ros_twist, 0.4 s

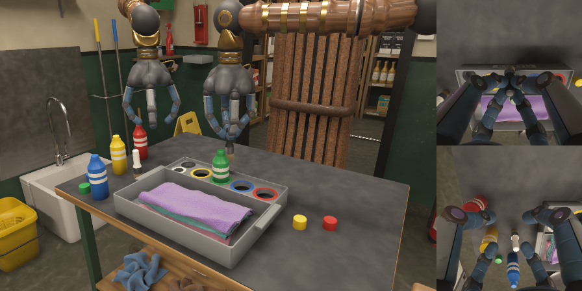R 604 -269 161, 0 1 -100, 71 70 1, 68, tips 0 -44 179, 43 0 179, 0 44 179, -43 0 179. L 578 -9 163, 0 0 -100, -70 71 0, 13, tips 0 18 178, 16 0 180, 0 -15 179, -16 0 180. Base. Camera 1231 398 428, -77 -52 -37, -56 83 0

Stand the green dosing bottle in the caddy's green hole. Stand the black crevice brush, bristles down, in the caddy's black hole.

right_twist: {linear: {x: -0.025, y: -0.154, z: -0.005}, angular: {x: 0.00, y: 0.00, z: 0.00}}
right_gripper: {position: 0.069}
right_thumb: {thumb_x: 0.000, thumb_y: 0.000, thumb_z: 0.000}
right_index: {index_x: 0.000, index_y: 0.000, index_z: 0.000}
right_middle: {middle_x: 0.000, middle_y: 0.000, middle_z: 0.000}
right_ring: {ring_x: 0.000, ring_y: 0.000, ring_z: 0.000}
left_twist: {linear: {x: 0.014, y: -0.173, z: -0.004}, angular: {x: 0.00, y: 0.00, z: 0.00}}
left_gripper: {position: 0.000}
left_thumb: {thumb_x: 0.000, thumb_y: -0.003, thumb_z: 0.000}
left_index: {index_x: 0.001, index_y: 0.000, index_z: 0.002}
left_middle: {middle_x: 0.000, middle_y: 0.000, middle_z: 0.000}
left_ring: {ring_x: 0.000, ring_y: -0.002, ring_z: 0.003}
cmd_vel: {linear: {x: 0.000, y: 0.000}, angular: {z: 0.000}}
